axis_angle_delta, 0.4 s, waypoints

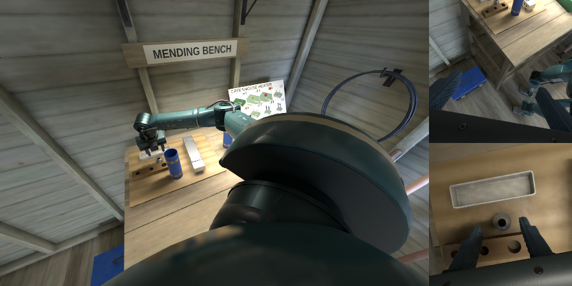R 581 -333 91, 27 -16 -95, -49 -87 1, 55. L 377 246 345, 16 -67 -73, -98 -20 -2, 110. Base. Head -57 41. Camera 75 -71 577, 41 -63 -66, -84 -54 0

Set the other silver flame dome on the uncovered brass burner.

right position: 0.0 0.0 -6.5; rotation: 0.36 -0.61 0.70 0.5
left position: 0.0 0.0 0.0
